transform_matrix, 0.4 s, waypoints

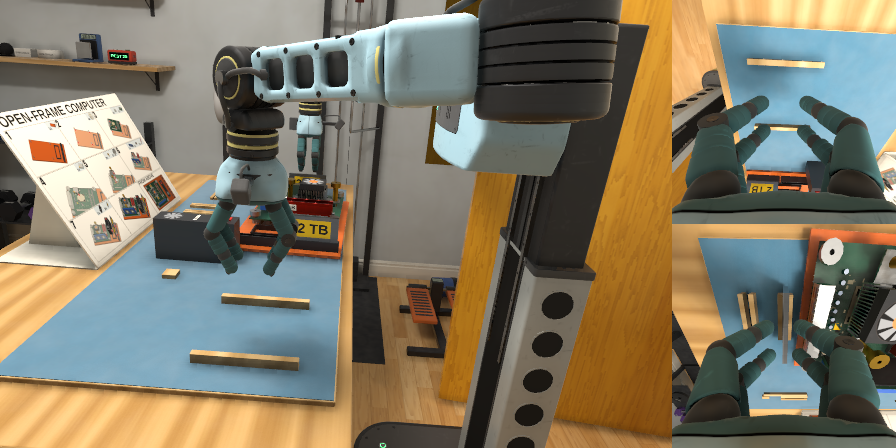R 392 -364 105, -1 1 -100, -2 100 1, 19, tips 18 -18 131, 19 18 131, -19 17 131, -19 -18 131. L 402 320 142, 0 -1 -100, 100 4 0, 31, tips 19 24 131, 19 -23 131, -19 -24 131, -19 24 131. Base. Camera 291 857 396, 1 -94 -35, -100 -4 6
right matrix: -1.000 -0.020 -0.009 0.392 -0.020 1.000 0.005 -0.364 0.009 0.005 -1.000 0.105; gripper: 0.019; thumb: 0.018 -0.018 0.131; index: 0.019 0.018 0.131; middle: -0.019 0.017 0.131; ring: -0.019 -0.018 0.131
left matrix: -0.037 0.999 0.002 0.402 0.999 0.037 -0.005 0.320 -0.005 0.002 -1.000 0.142; gripper: 0.031; thumb: 0.019 0.024 0.131; index: 0.019 -0.023 0.131; middle: -0.019 -0.024 0.131; ring: -0.019 0.024 0.131
base: 0.000 0.000 0.000

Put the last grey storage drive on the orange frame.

right matrix: -1.000 -0.009 -0.002 0.393 -0.009 1.000 0.001 -0.362 0.002 0.001 -1.000 0.076
left matrix: -0.036 0.999 0.002 0.402 0.999 0.036 -0.006 0.320 -0.006 0.001 -1.000 0.142; thumb: 0.019 0.023 0.131
